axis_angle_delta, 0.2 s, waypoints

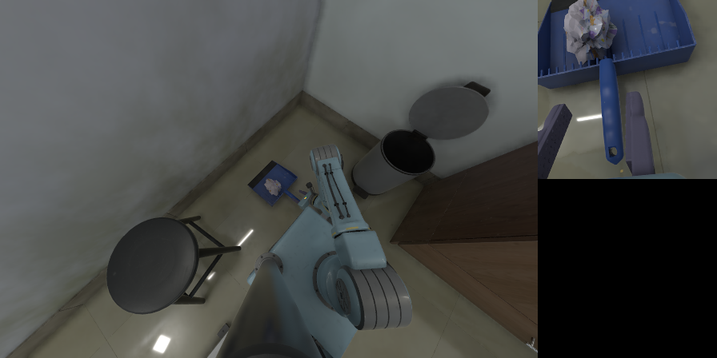R 325 288 112, 2 81 -58, 100 -1 1, 52. Camera -18 222 1096, 27 24 -93, 67 -74 0

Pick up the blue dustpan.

position: -0.9 0.4 -2.8; rotation: -1.00 0.05 0.00 1.4
